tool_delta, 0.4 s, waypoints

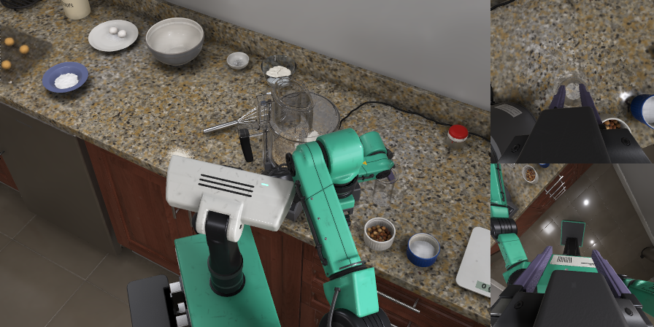R 126 1039 729, 0 100 0, 24 0 -97, 80. L 361 1501 1247, 33 90 29, 65 0 -76, 27. Camera 1611, -3 75 66, 100 4 0

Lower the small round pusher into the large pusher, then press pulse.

R500500500500500500500 L505500490500500500507
